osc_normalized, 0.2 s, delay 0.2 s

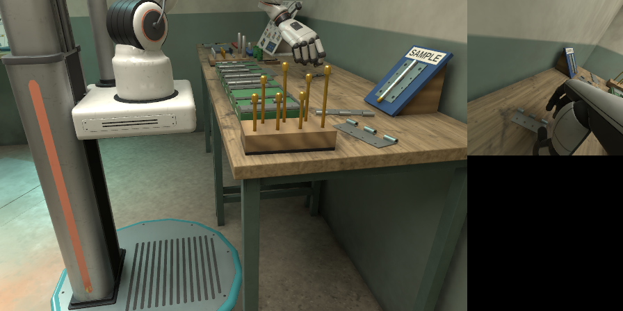R 666 358 862, 28 7 -96, 35 -94 4, 26, tips 23 33 155, 23 100 156, 9 62 104, -14 57 91, -31 56 82. Base. Camera 165 -906 1118, 13 89 -43, 99 -16 -2

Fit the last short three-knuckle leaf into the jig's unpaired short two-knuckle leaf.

[0.021, 0.020, 0.004, -0.054, 0.134, -0.004, 0.61, 0.000, 0.000, 0.000, 0.000, 0.000, 0.000, 0.000, 0.000, 0.000, 0.000, 0.001, 0.006, 0.000, 0.000, 0.000, 0.000, 0.000, 0.000]
